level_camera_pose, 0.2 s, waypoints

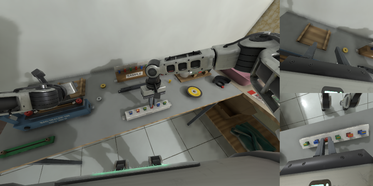R 70 443 267, 7 97 -21, -95 0 -30, 11. L -372 362 323, -35 57 74, 91 0 43, 60. Base. Head -6 52. Camera 517, 0 79 62, 100 0 0
R517611317507597479405500470011 L407591331465557574591500543060 B500500500 E500500

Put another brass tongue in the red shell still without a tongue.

R517612317507597479405500470000
